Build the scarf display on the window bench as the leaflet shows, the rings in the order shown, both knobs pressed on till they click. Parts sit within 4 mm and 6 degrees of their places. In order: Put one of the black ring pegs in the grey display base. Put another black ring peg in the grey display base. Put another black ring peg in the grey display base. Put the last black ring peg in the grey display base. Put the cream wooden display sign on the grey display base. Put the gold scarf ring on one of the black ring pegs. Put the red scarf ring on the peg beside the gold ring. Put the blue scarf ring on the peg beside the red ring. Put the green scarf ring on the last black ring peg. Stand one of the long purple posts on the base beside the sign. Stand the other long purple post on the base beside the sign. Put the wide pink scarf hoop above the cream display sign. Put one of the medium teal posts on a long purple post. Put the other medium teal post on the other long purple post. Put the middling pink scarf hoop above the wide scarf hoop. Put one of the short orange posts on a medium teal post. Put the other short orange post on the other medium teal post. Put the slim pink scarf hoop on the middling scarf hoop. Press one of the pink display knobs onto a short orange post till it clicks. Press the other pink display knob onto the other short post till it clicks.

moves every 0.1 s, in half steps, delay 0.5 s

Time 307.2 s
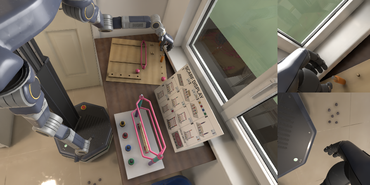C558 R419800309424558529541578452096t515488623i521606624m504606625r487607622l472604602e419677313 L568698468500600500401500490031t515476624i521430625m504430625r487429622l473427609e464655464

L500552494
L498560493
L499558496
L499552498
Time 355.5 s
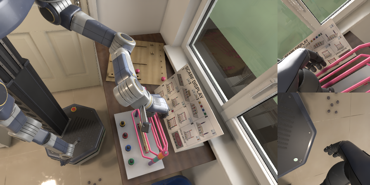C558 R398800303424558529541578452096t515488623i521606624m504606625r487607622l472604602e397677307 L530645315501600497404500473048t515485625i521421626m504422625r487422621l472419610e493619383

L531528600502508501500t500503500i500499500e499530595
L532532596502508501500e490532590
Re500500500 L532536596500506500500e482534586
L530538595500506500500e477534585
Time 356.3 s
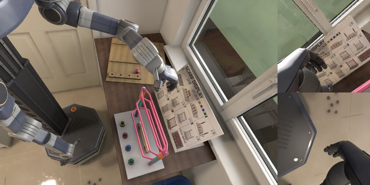C558 R398800303424558529541578452096t515488623i521606624m504606625r487607622l472604602e397677306 L542642348501600498402500482038t515479624i521427625m504426625r487425621l472423609e496624413

L530540593500508500500e459520559
L531546591501506498500e458524549
L528550588501506498500e458524540
L527554584500508500500
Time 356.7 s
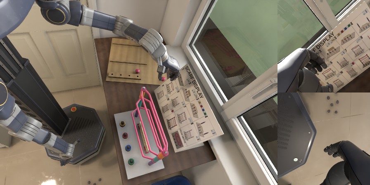C558 R398800303424558529541578452096t515488623i521606624m504606625r487607622l472604602e397677307 L550652372500600498401500488040t515481624i521426625m504426625r487425621l472423609e487634435

L526562580500508500500
L524570573501506498500
L523576567501506498500
L520584557500508500500e478518506
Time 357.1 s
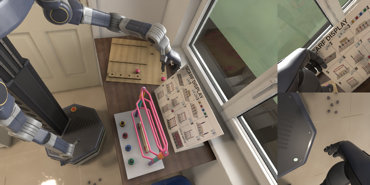C558 R398800303424558529541578452096t515488623i521606624m504606625r487607622l472604602e397677306 L558662393500600499400500494040t515481624i521426625m504426625r487425621l472423609e478639446

L513592549500506500500e481518501
L510596538502506499500e486522492
L508600525502506499500e490524483
L503592513501504498500e495522480
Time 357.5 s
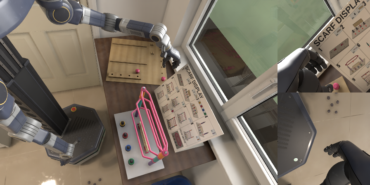C558 R398800303424558529541578452096t515488623i521606624m504606625r487607622l472604602e397677306 L564677411500600499400500500040t515481624i521426625m504426625r487425621l472423609e470645450

L499574504e498516483
L498546499e502510486
L498518499
hold
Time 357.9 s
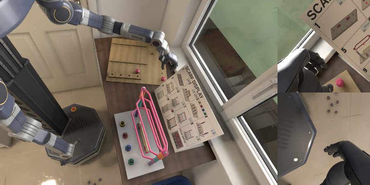C558 R398800303424558529541578452096t515488623i521606624m504606625r487607622l472604602e397677306 L567696420499600500400499505040t515481624i521426625m504426625r487425621l472423609e467648450

hold
L499498498500502500500
hold
L499506498
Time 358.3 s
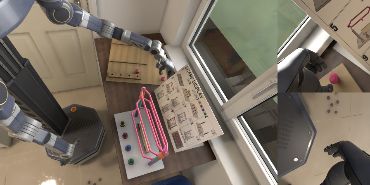C558 R398800303424558529541578452096t515488623i521606624m504606625r487607622l472604602e397677306 L568712422500600500400500507040t515481624i521426625m504426625r487425621l472423609e467651446

L498524493
L498536491
L499538496
L498528499
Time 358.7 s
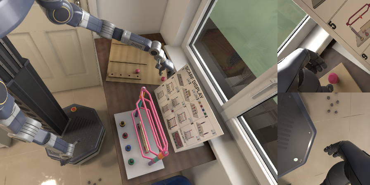C558 R398800303424558529541578452096t515488623i521606624m504606625r487607622l472604602e397677306 L568713422500600500400500508040t515481624i521426625m504426625r487425621l472423609e467651446

hold
hold
Lt500496500i500503500m500504500r500504500l500503500
Li500504500r500505500l500504500
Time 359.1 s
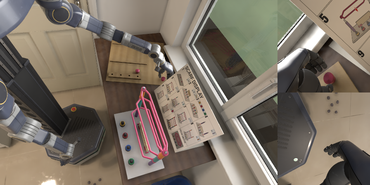C558 R398800303424558529541578452096t515488623i521606624m504606625r487607622l472604602e397677306 L568719421500600500400500508040t515481624i521426625m504426625r487425621l472423609e467652444

Lt500496500i500504500m500505500r500505500l500504500
Lt500497500i500504500m500504500r500505500l500505500
Lt500497500i500504500m500504500r500505500l500505500
Lt500497500i500504500m500504500r500505500l500505500
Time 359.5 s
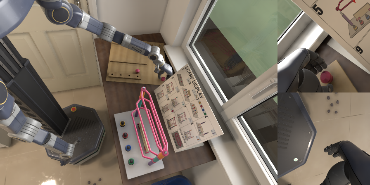C558 R398800303424558529541578452096t515488623i521606624m504606625r487607622l472604602e397677306 L568722421500600500400500508040t515481624i521426625m504426625r487425621l472423609e468653442

Lt500497500i500504500m500504500r500505500l500505500
Lt500501500i500504500m500505500r500505500l500506500
Lt500498500i500501500m500501500l500504500
Lt500491498i500502499
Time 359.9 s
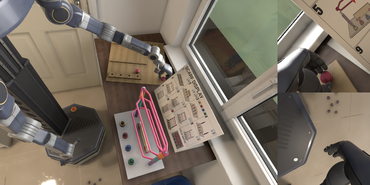C558 R398800303424558529541578452096t515488623i521606624m504606625r487607622l472604602e397677306 L568722421500600500400500508029t515476624i521431625m504432625r487432621l472429609e468653442

Lt501484496i500504498m500501499
Lt501484496i499506498m500503498
Li499509498m500506498r500501500l500501500
L498492499t501490498i499508498
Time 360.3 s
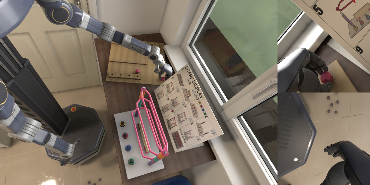C558 R398800303424558529541578452096t515488623i521606624m504606625r487607622l472604602e397677306 L568722421500600500400500508026t515476624i521435625m504436626r487438622l472436609e468653442

L498486499t500492498i500507498
L498482499m501505498
L498482499i500506499
L498488499i500505499
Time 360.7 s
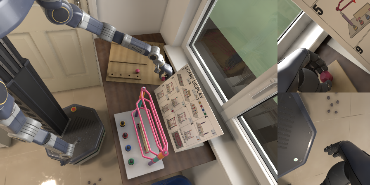C558 R398800303424558529541578452096t515488623i521606624m504606625r487607622l472604602e397677306 L568722421500600500400500508023t516471624i521434625m504434625r487439621l472437609e468653442

hold
hold
hold
hold
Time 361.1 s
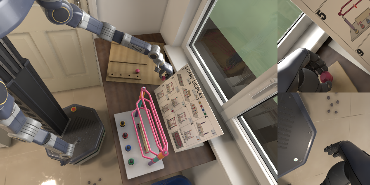C558 R398800303424558529541578452096t515488623i521606624m504606625r487607622l472604602e397677306 L568719421500600500400500508023t515473624i521435625m504435625r487440621l472438609e467653443

L497498497
L497498495
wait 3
L498468499
L497434497500502500500
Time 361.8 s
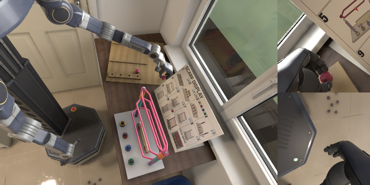C558 R398800303424558529541578452096t515488623i521606624m504606625r487607622l472604602e397677306 L568718421500600500400500508023t515473624i522435625m504435625r487440621l472438609e467653443

L496412491500506500500t501489498e503478528
L495400486500508500500t501488497i499506498e509470529
L494396478500508500500t501487496i499507498e513470522
L492398469500508500500t501485496i499508498m500506498e517470515
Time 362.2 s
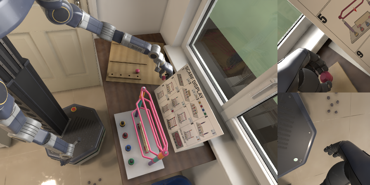C558 R398800303424558529541578452096t515488623i521606624m504606625r487607622l472604602e397677306 L568716421500600500400500508023t515473624i522435625m504435625r487440621l472438609e467652444

L490402460499508502500t501486496e523468508
L489406449499508502500e526466503
L486412438500508500500t501489497i500507498m501505498e530468498
L484418431500510500500t501490498i500506499e532468490
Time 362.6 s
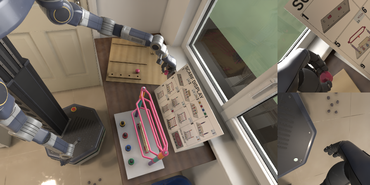C558 R398800303424558529541578452096t515488623i521606624m504606625r487607622l472604602e397677307 L567698419500600500401500512023t516473624i521435625m504435625r487440621l472438609e467649449

Re501500498 L481428424499510502500t501489497i500507498e536470483
L482436416499510502500t500490498i499506499e537470477
L481444412500510500500t500491498e539472471
L480450407500508500500e539474465
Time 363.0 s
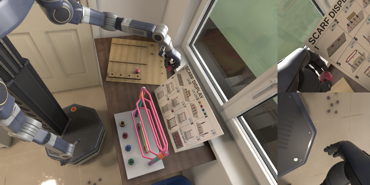C558 R398800303424558528541578452096t515488623i521606624m504606625r487607622l472604602e397677307 L565674407500600500402500519023t516472624i521435625m504435625r487440621l472438609e473640451

Re499500496 L477458402498508499500t501490498m500504499e538476459
L477464402498510499500e536476454
L478470401499510502500e535476447
L478470400499510502500e535476441
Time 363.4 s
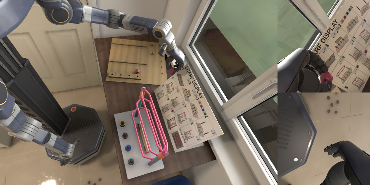C558 R398800303424558529541578452096t515488623i521606624m504606625r487607622l472604602e397677306 L562661391500600500403500525023t516473624i521435625m504435625r487440621l472438609e479635448

L478470400500510500500e532474438
L478470401500510500500e528474435
L477470402500510500500e525472432
L477470402498508499500e520472429
